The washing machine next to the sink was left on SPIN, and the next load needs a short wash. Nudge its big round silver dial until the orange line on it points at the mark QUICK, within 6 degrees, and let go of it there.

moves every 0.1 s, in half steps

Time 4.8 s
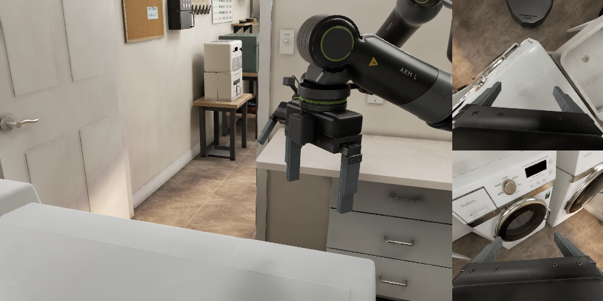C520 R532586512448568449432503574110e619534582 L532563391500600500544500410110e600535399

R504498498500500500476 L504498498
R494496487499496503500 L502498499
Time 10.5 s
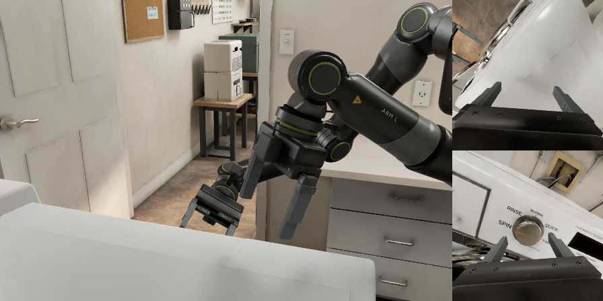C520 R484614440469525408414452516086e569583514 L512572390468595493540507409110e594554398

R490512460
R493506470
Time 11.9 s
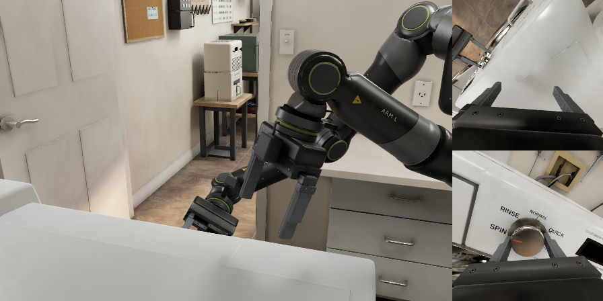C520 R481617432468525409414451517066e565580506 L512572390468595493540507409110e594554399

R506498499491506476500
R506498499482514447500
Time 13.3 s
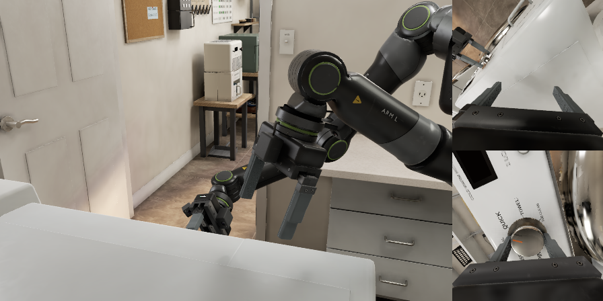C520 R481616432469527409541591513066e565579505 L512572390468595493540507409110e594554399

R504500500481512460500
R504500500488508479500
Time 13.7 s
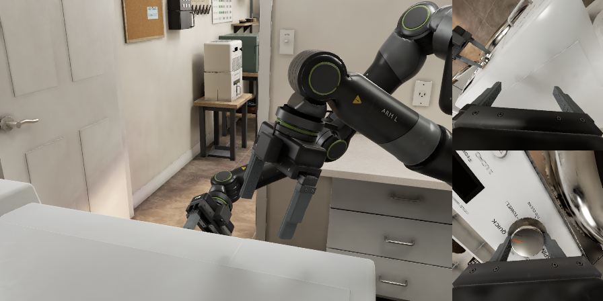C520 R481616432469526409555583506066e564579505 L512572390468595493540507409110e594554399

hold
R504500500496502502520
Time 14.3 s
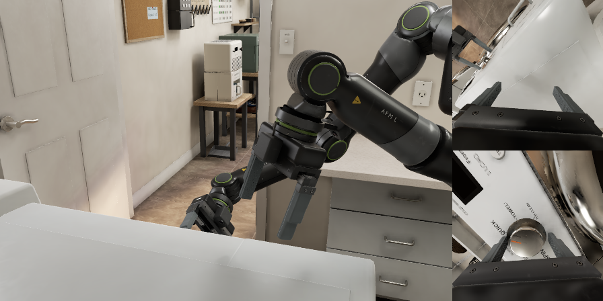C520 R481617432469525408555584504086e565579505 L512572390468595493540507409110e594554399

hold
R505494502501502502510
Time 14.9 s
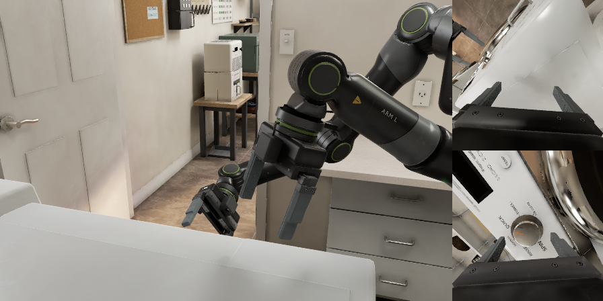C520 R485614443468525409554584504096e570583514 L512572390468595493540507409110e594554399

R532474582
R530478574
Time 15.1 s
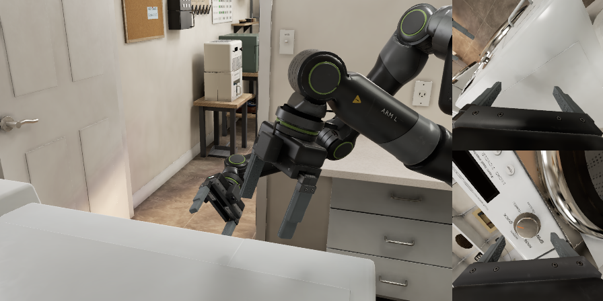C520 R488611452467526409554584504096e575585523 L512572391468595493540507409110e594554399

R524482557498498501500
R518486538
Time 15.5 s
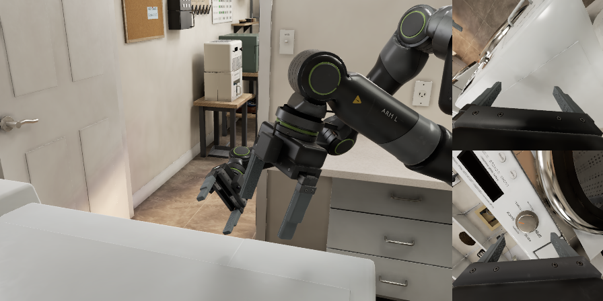C520 R491609459468525408554584504096e578585532 L512572390468595493540507409110e594554398

hold
R504496498
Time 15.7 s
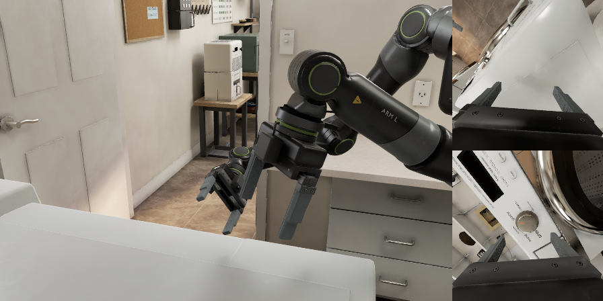C520 R491609459468525408554584504096e578585532 L512572390468595493540507409110e594554398

hold
hold
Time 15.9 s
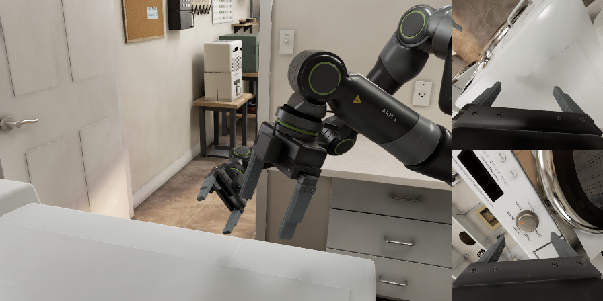C520 R491609459468525408554584504096e578585532 L512572390468595493540507409110e594554398

hold
hold
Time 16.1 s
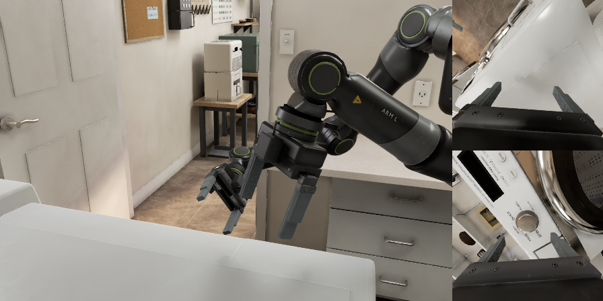C520 R491609459468525408554584504096e578585532 L512572390468595493540507409110e594554398

hold
hold
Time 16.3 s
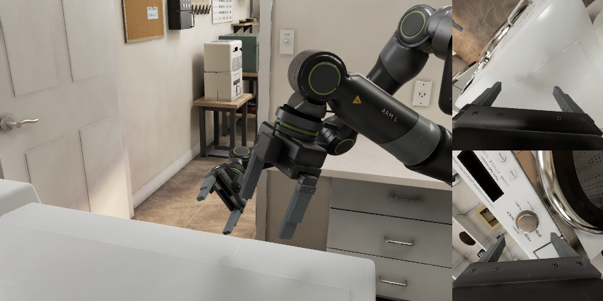C520 R491609459468525408554584504096e578585532 L512572390468595493540507409110e594554398

done
